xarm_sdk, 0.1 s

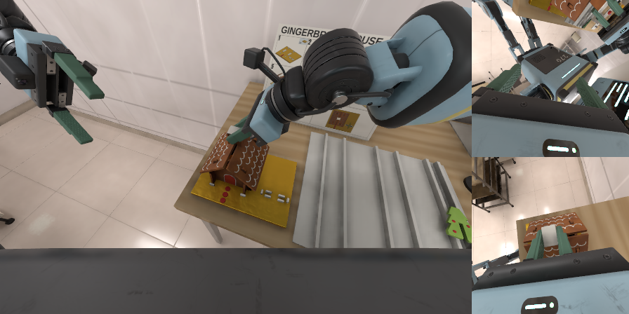R 444 1 171, 23 61 -76, 94 -34 1, 24. L 408 259 249, -59 -65 -48, 10 -65 75, 110. Base. Head 0 54. Camera 191 0 430, 59 0 -81, 0 -100 0
right.set_servo_cartesian([444.1, 0.9, 171.4, 179.4, -40.3, 70.5])
right.set_gripper_position(186)
left.set_servo_cartesian([408.4, 258.8, 249.2, 122.8, 26.4, -26.1])
left.set_gripper_position(849)
base.move(0.0, 0.0, 0.0)
head.move(0.0, 54.1)

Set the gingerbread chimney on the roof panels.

right.set_servo_cartesian([445.1, -0.1, 162.4, 179.4, -40.3, 70.0])
right.set_gripper_position(0)
left.set_servo_cartesian([408.3, 258.6, 249.5, 122.8, 26.4, -26.1])
base.move(0.0, 0.1, 0.0)
